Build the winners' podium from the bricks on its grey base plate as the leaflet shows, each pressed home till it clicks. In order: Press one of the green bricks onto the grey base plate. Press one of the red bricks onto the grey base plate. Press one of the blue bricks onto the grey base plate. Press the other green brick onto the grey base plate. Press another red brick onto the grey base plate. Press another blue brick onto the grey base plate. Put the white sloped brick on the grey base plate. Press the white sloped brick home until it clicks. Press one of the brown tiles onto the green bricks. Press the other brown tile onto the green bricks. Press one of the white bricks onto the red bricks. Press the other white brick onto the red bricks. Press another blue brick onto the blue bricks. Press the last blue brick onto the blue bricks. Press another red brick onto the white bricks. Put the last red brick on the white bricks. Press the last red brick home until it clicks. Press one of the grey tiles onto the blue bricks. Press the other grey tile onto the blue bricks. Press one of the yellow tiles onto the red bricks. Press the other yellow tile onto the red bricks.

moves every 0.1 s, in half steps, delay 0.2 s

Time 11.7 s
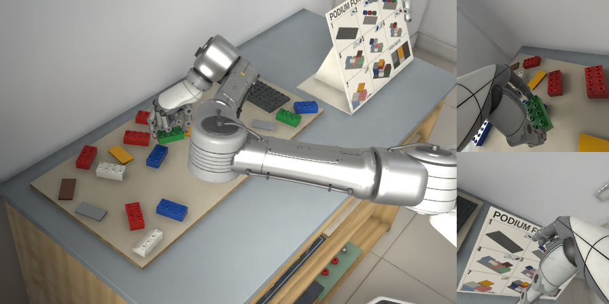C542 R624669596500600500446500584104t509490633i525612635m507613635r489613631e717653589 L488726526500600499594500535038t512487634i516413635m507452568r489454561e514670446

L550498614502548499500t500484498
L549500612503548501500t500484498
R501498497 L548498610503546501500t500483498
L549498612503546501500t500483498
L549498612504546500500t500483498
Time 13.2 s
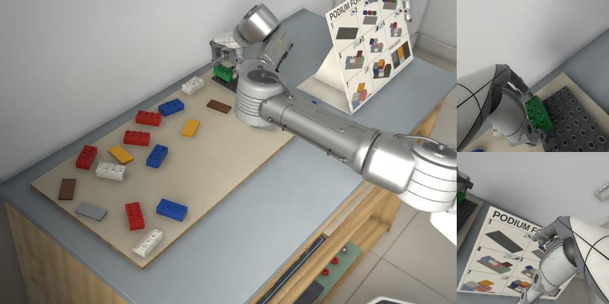C542 R625669596500600500446500584104t509490633i525612635m507613635r489613631e717653589 L520731600499600499575500434039t512487634i516413635m507452568r489454560e535676493

Lt500483498
L499502496500500500500t500484498
L496508495t500484498
L495510493498500501500t500484498
L500504494t500483498
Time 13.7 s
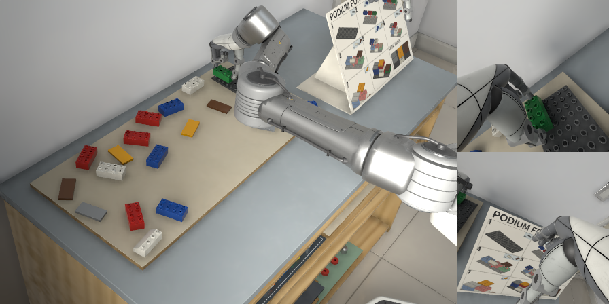C542 R625669596500600500446500584104t509490633i525612635m507613635r489613631e717653589 L519732600499600500575500434039t512487634i516413635m507452568r489454560e535677492

L505500496t500484498
L506500498t499484498
L504498500t499484498i502516498
L503498501t499484498
L500498500t499484498
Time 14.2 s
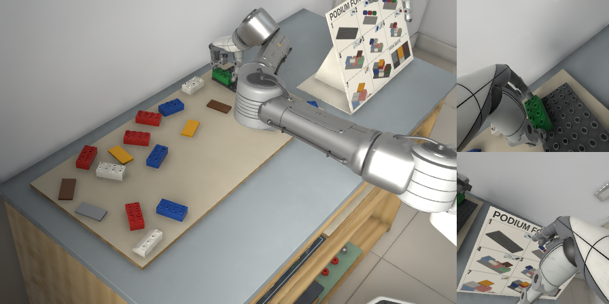C542 R625669596500600500446500584104t509490633i525612635m507613635r489613631e717653589 L519733600499600499575500434039t513487634i516412635m507452568r489454560e535678493

L497500499t499484498
L497500497t499484498
L500500496t499484498
L503502497t499483498
L503504497t499483498
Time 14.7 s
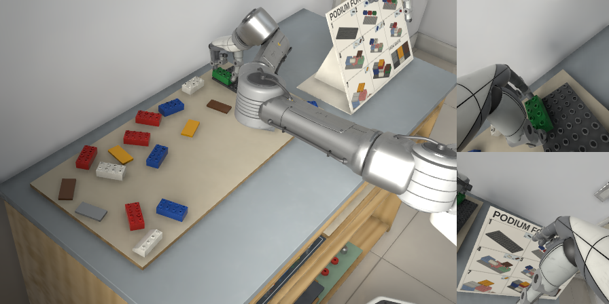C542 R625669596500600500446500584104t509490633i525612635m507613635r489613631e717653589 L519733600499600499575500434039t512487634i517413635m507452568r489454560e535678493

L501504497t499483498
L501504497t499484498
Lt499484498
Lt499484499
Lt499484499
L501510497t500475496i502525496r500500501
L501518497t501466493i503533493
L501526497t501465492i503534492
L501532497t501465492
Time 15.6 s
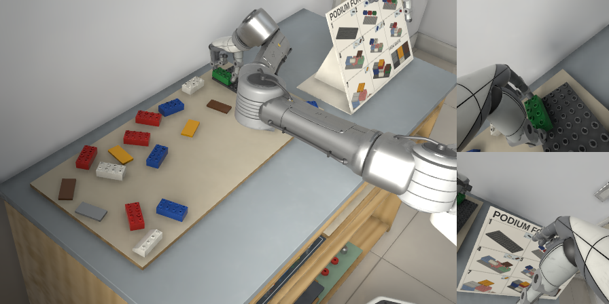C542 R625669596500600500446500584104t509490633i525612635m507613635r489613631e717653589 L519733600499600499575501434038t513486634i517413635m507452568r489454561e535678493

L501534497t503465493i503535492r500500499
Lt503465493
Lt503465492
Lt503465492i504534492
Lt503465492
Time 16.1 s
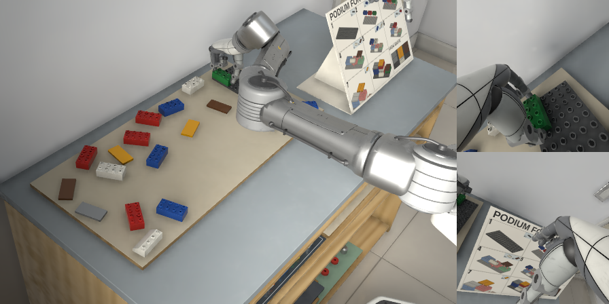C542 R625669596500600500446500584104t509490633i525612635m507613635r489613631e717653589 L519735600498600500575501434038t513486634i516413635m507452568r489454560e536680493

L500516496t501482498i502518498
L500502496t500501500i500501500
L501496497i500499500
Lt500501500
L500480496
L499450492t500501500i500499500
L483440472500494500500t499504500i500495500m500500501r500500501e485466482
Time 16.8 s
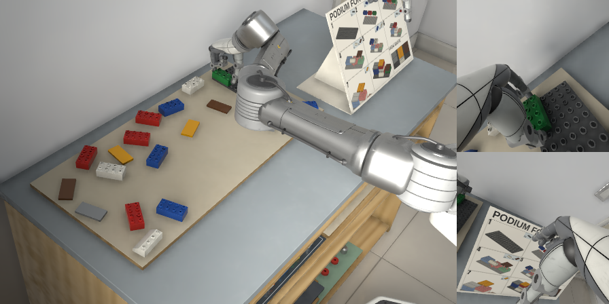C542 R625669596500600500446500584104t509490633i525612635m507613635r489613631e717653589 L519732600499600499575500434042t512489634i516411635m507452568r489454560e535679493

L454458436500484500500t499507500i500492500m500501506r500502505e465472458
L434480410500476500500t499505500r500503507
L425492398499474498500m500500507r500503507
L424498396499474498500m500500506r500501506
L426500395499474498500i500501500m500500505r500500504e463498426
